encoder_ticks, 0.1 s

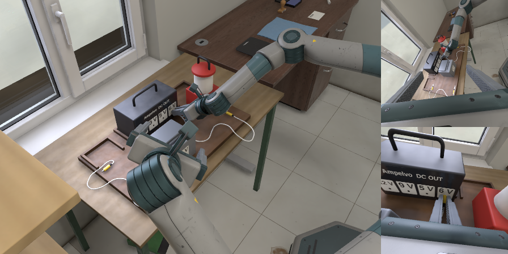R joints 87 13 -113 74 -145 66 102, 875 -111 821, 77 -23 -59, -28 -96 1, 10. L joints 71 57 -27 87 -66 90 -59, 636 350 1183, 31 -79 -53, -92 -12 -36, 128. Torso joints 627. Base. Camera 367 818 1741, 31 -65 -69, -91 -42 -2
3037,2197,766,2888,396,2803,3210,10,2855,2699,1742,3040,1301,3074,1375,128,627,0,0,2048

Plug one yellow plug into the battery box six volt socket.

3036,2200,764,2898,380,2808,3223,0,2856,2699,1742,3039,1301,3074,1375,128,627,0,0,2048
